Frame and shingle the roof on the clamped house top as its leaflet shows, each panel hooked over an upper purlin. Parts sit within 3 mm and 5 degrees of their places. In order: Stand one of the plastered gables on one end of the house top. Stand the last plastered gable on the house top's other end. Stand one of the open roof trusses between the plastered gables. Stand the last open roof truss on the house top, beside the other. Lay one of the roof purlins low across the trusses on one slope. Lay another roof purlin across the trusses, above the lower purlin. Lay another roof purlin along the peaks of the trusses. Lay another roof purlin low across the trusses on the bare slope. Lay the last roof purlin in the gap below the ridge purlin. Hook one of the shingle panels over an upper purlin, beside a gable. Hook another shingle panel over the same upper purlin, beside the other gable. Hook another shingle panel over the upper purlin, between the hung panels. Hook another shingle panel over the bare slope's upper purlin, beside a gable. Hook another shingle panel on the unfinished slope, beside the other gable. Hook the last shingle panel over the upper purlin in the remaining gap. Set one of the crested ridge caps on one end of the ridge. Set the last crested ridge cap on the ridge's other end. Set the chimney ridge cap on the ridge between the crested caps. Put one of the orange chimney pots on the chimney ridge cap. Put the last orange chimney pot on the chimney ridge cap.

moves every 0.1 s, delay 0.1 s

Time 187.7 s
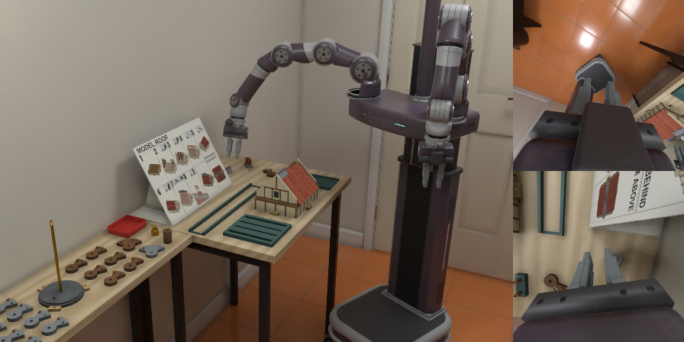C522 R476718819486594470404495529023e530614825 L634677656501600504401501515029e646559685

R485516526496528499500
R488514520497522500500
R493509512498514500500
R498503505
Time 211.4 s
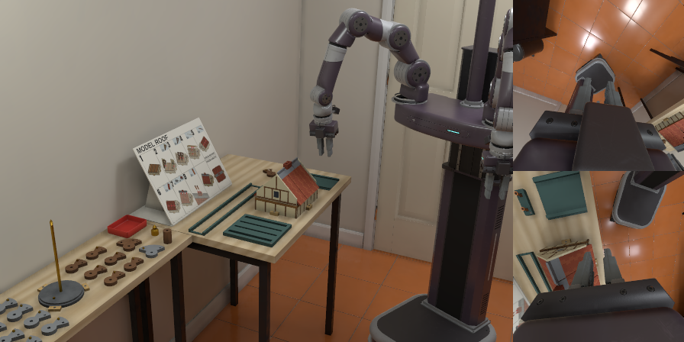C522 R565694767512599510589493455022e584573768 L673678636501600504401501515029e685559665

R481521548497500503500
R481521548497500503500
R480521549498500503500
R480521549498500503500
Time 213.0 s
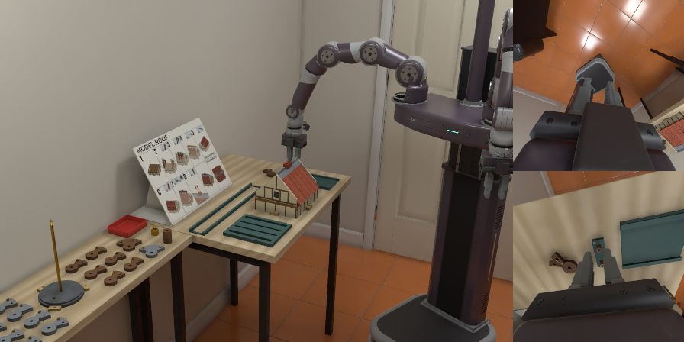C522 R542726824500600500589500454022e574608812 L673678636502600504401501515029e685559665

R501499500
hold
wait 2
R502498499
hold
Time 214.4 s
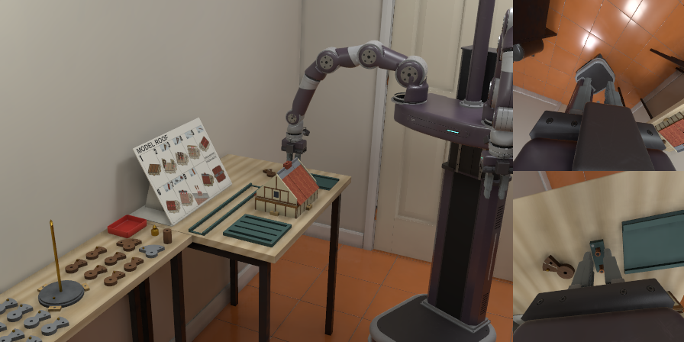C522 R542733823500600500589500455022e573614811 L673677636502600504401501515029e685559665

hold
R501500500
hold
hold
R501499500500500500478
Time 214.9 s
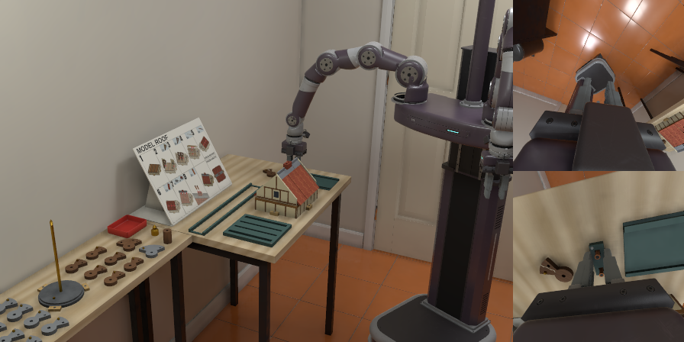C522 R542734823500600500589500454022e573615811 L673678636502600504401501515029e685559665

hold
hold
hold
R501498500
R501496500
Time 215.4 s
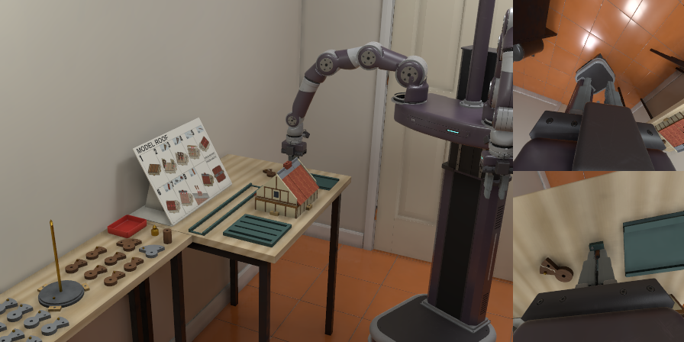C522 R541734823500600500589500454008e573615811 L673677636502600504401501515029e685559665

R501489498
R500479494
R498470486
R495464476500500499500
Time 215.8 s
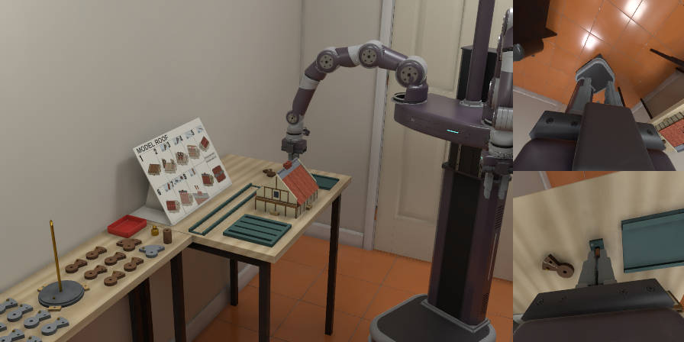C522 R541729821500600500589500454008e573608809 L673677636502600504401501515029e685559665

R493462467
R492463462
R492465460499500499500
R492467459
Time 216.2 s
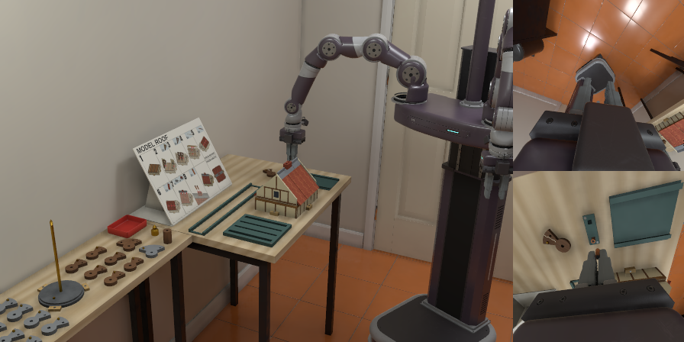C522 R538714808500600501589500454008e573595798 L673678636502600504401501515029e685559665

R492469458
R492469457
R492469455
R492470455
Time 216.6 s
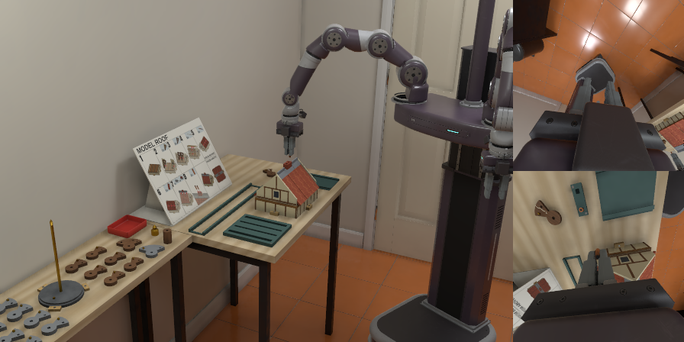C522 R534701790501600501589499454008e574585786 L673678636502600504401501515029e685559666

R494472454500500501500
R495475453
R497480453
R499486454
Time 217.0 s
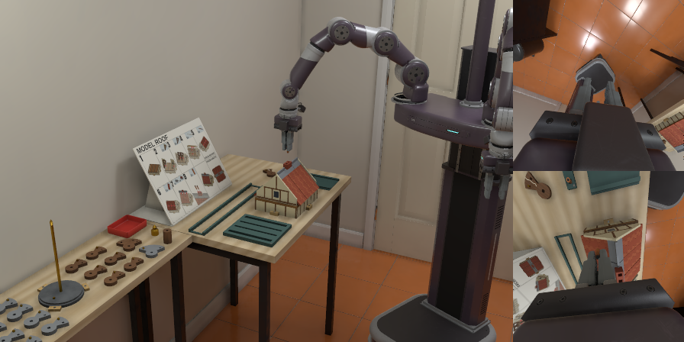C522 R532690771500600501589501454008e577579774 L673678636502600504401501515029e685559666

R502493460
R502499470
R502502483
R502502494
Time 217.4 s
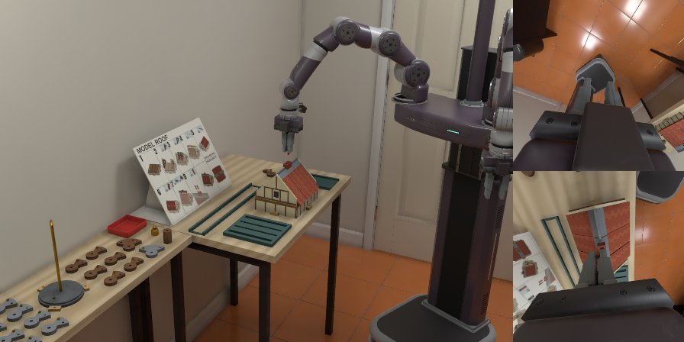C522 R532688756500600501589500454008e578580767 L673678635502600504401501516029e685559666

R501500499499500500500
hold
hold
R501500500501500501500
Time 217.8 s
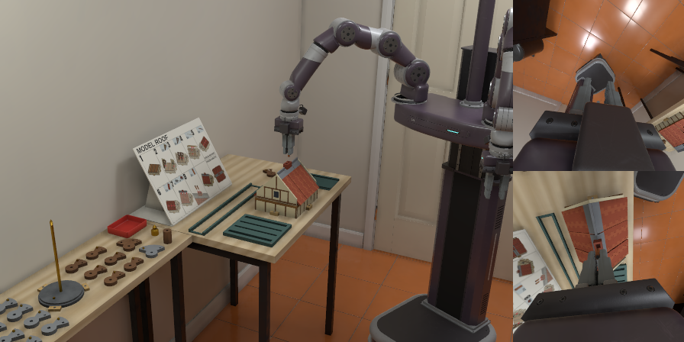C522 R532689755500600500589500454008e578580767 L673678636501600504401501515029e685559666

R501502500503500501500
R501504500505500501500
R501505500506500502500
R501505500507500502500
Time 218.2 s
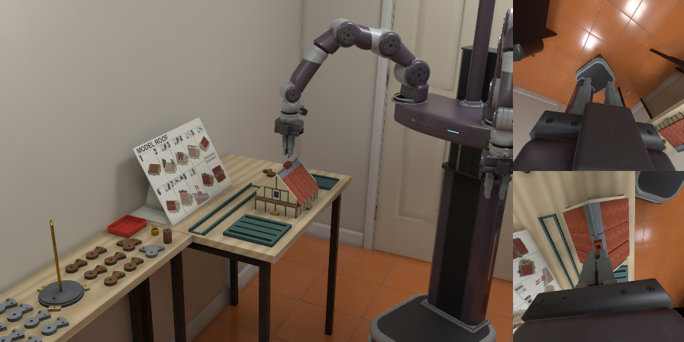C522 R532690755499600505589503454008e578581765 L673678636501600504401501515029e685559666

R501505500507500502500
R501504500507500502500
R501504500508500503500
R502503500510500503500
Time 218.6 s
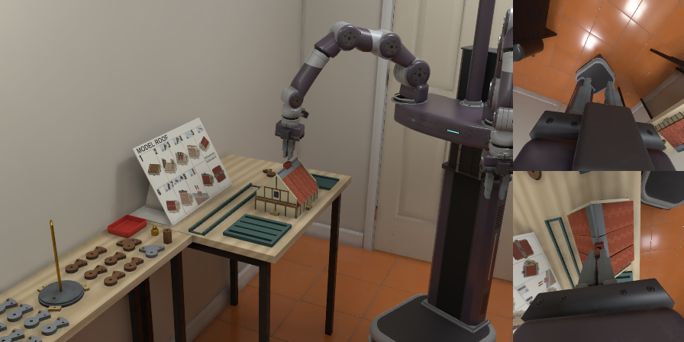C522 R532692755496599515589511455008e578583760 L673678636501600504401501515029e685559666

R502503499510500503500
R501503499507500503500
R501503500
R501502500
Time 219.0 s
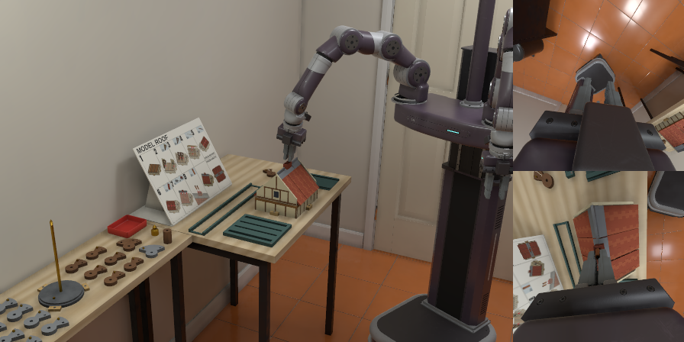C522 R532694755492596527588519457008e578586756 L673678635501600504401501515029e685559666

R501501499
R502500498499500500500
R502499497498500499500
R502499499494500498500
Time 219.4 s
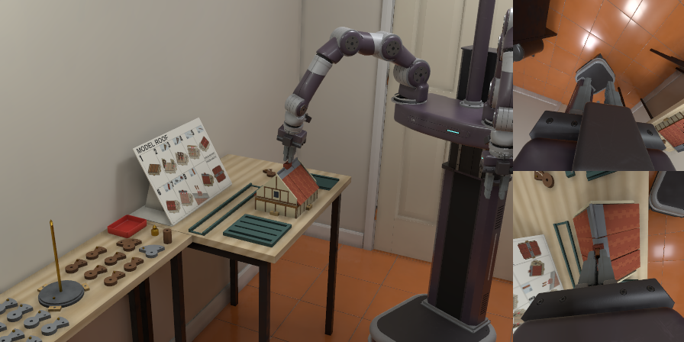C522 R533695754492596526588519457008e578586756 L673678636501600504401501515029e685559666

R500500502490500497500
R499500504488500496500
R499500504488500496500
R500500503488500497500
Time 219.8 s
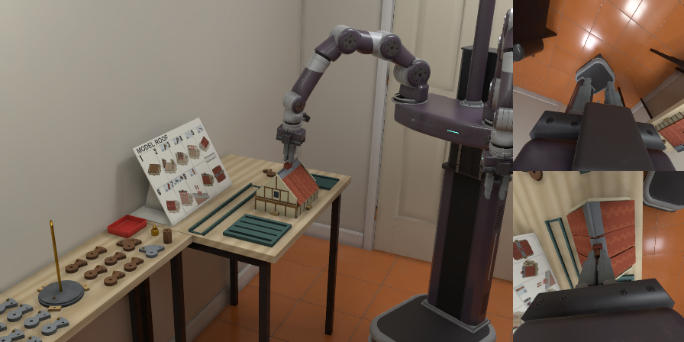C522 R532695754497599513589509455008e577585762 L673678636501600504401501515029e686559666

R500501503490500498500
R500501503493500498500
hold
hold
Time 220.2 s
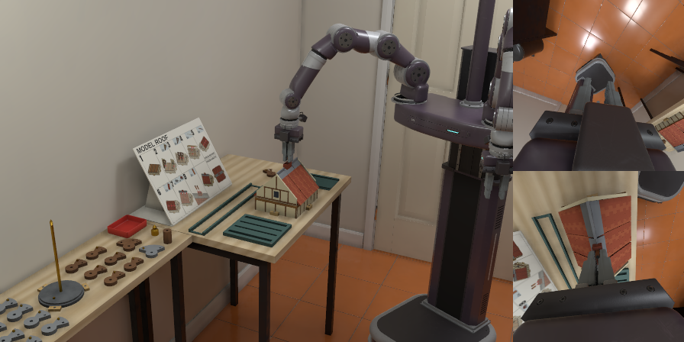C522 R532696755500600501589500454008e575585766 L673678636501600504401501515029e686559666

hold
R501499500500500500514
hold
hold
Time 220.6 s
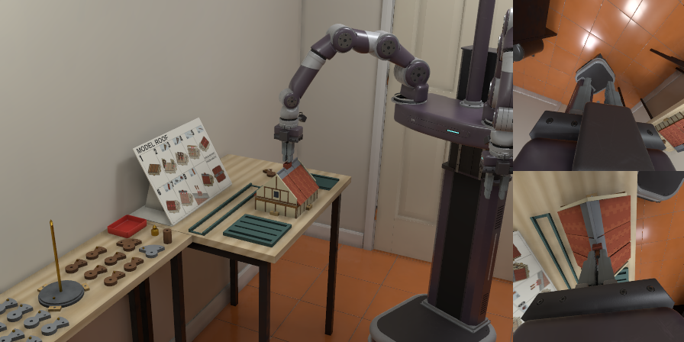C522 R532696755501600500589500454022e575585766 L673678636501600504401501515029e685559666

hold
R501498501
R501496501
R501491503
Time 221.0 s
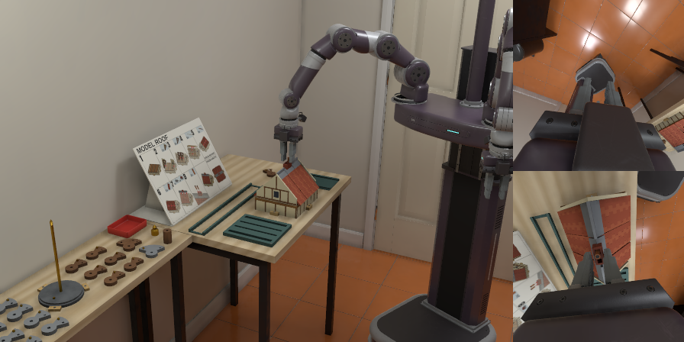C522 R532696755501600500589500454022e576585766 L673678636501600504401501515029e685559666

R500482509
R497478519
R494484534500500501500
R495496546
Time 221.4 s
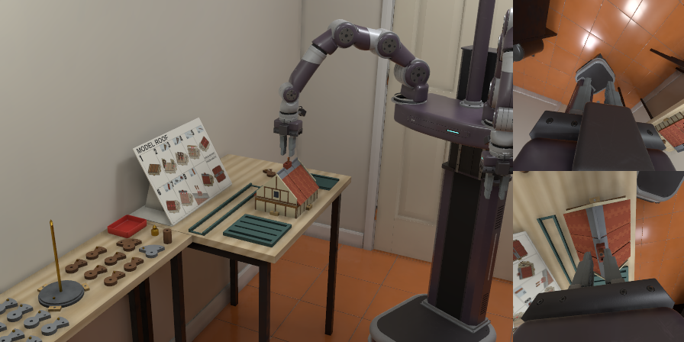C522 R531689760500600500589500454022e577580771 L673678635501600504401501516029e685559666

R498511550500500501500
R502522549
R505529547
R508533545
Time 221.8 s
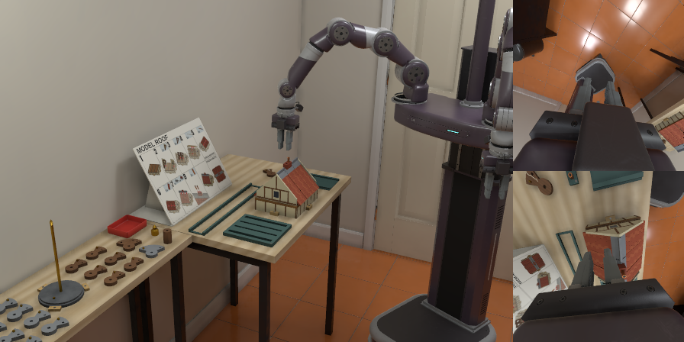C522 R530694781499600500589500454022e574584783 L673677636501600504401501515029e685559665

R509534544
R510536543
R511537541501500500500
R510538539
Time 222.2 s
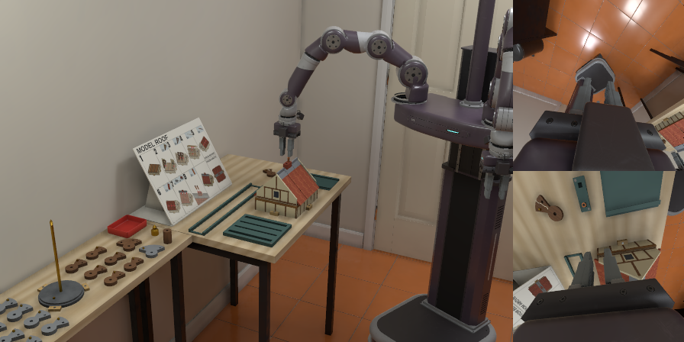C522 R533709799500600499589500454022e572595795 L673678636501600504401501515029e685559665

R509537535
R508534529
R506526520
R504518512
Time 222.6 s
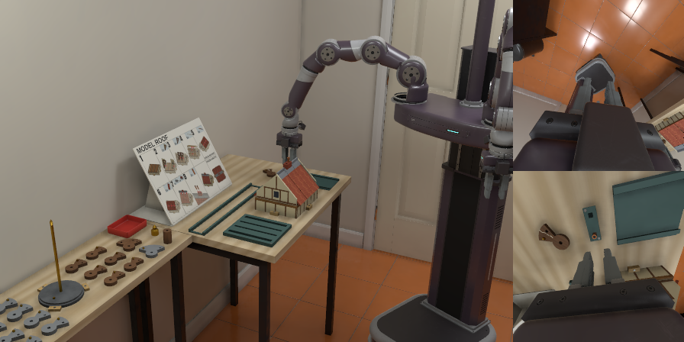C522 R537724812500600500589500454022e571608804 L673677636501600504401501515029e685559665

R502508505
R502501501500500500500
hold
R501499500
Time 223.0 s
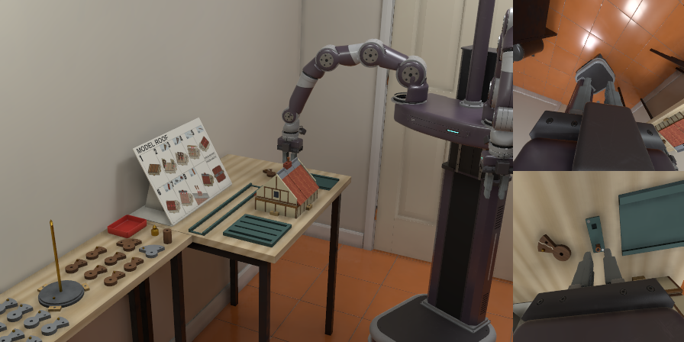C522 R537727814500600500589500454022e571610805 L673678636502600504401501515029e685559665

hold
R501501500
R501507500500499501500
R501511501500498501500
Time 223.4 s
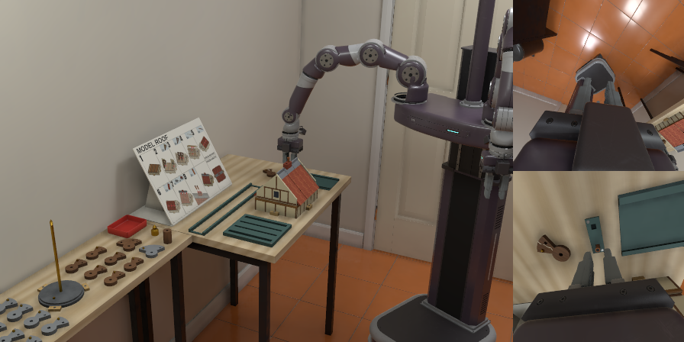C522 R537729814500600500589500455022e571611805 L673677636502600504401501515029e685559665

R501511501
R501509500
R501508500
R501506500
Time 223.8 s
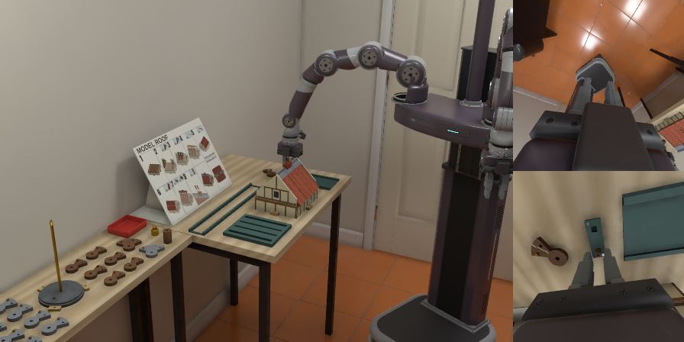C522 R537734814500600500590500456022e571616805 L673677636502600504401501515029e685559665

R501502500
hold
hold
R501499500500500500478
hold
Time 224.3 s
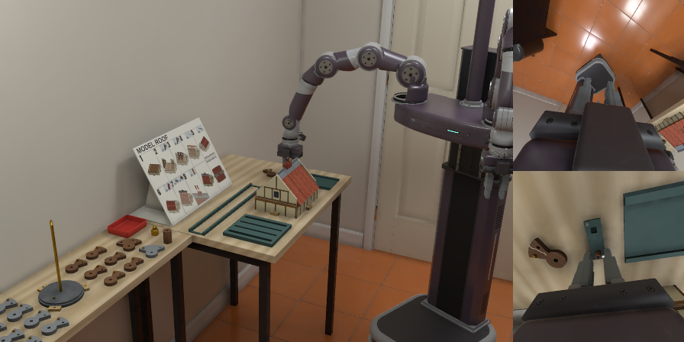C522 R537734814500600500590500456014e571616805 L673677636502600504401501515029e685559665

hold
hold
R501498500
R501496500
R501490498
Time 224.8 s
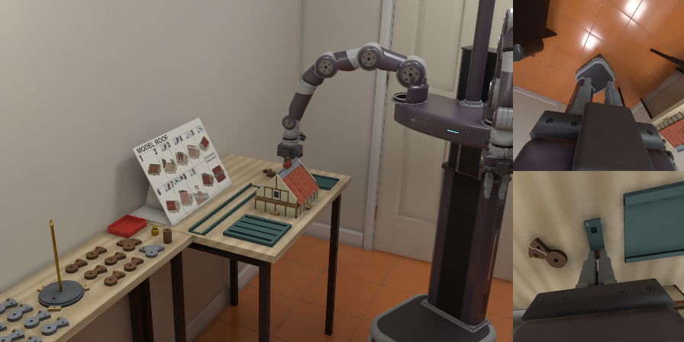C522 R537734814500600500590500456008e571616805 L673678636502600504401501515029e685559665

R500479494
R499468487
R497460477500500499500
R496458469
